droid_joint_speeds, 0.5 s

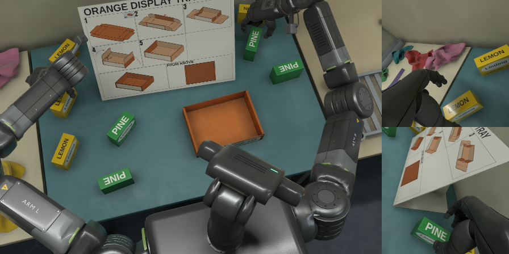R joints 76 38 -40 63 84 -85 -45, 631 -282 880, 0 1 -100, 51 86 1, 32, tips 15 15 125, 15 79 126, 6 44 75, -10 40 66, -21 39 59. L joints 120 46 -116 96 68 -88 108, 574 331 889, 0 0 -100, -52 -85 0, 87, tips 15 4 124, 24 -97 125, 6 -99 125, -10 -40 66, -22 -39 60. Torso joints 193. Base. Camera -30 90 1939, 36 -9 -93, -24 -97 1

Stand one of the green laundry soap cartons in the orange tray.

[-0.11, -0.01, 0.00, -0.03, -0.03, 0.09, -0.07, 0.81, 0.001, 0.019, -0.001, 0.001, -0.023, -0.001, 0.000, 0.000, 0.000, 0.000, 0.000, 0.000, 0.000, 0.000, 0.000, 0.00, 0.00, 0.00, 0.00, 0.00, 0.00, 0.00, 0.45, 0.000, -0.021, -0.001, 0.001, 0.020, -0.001, 0.000, 0.022, 0.000, 0.000, 0.000, 0.000, 0.000, 0.000, 0.000, 0.000, 0.000, 0.000, 0.000]
